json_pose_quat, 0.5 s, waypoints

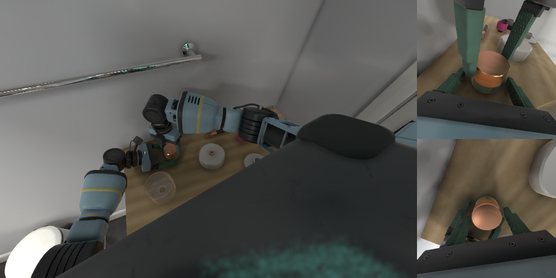R 528 -80 61, -1 0 -100, -79 -61 1, 71. L 528 -68 18, -9 -92 -39, -100 10 0, 86. Base. Head -30 52. Camera 137 -38 581, 53 -31 -79, -50 -86 0
{"right": {"position": [0.528, -0.080, 0.061], "rotation": [0.002, 0.897, -0.442, -0.003], "gripper": 0.071}, "left": {"position": [0.528, -0.068, 0.018], "rotation": [0.410, 0.560, -0.618, 0.371], "gripper": 0.086}, "base": [0.000, 0.000, 0.000], "head": [-0.526, 0.909]}

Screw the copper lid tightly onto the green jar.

{"right": {"position": [0.499, -0.074, 0.122], "gripper": 0.086}, "left": {"position": [0.533, -0.020, 0.053]}}
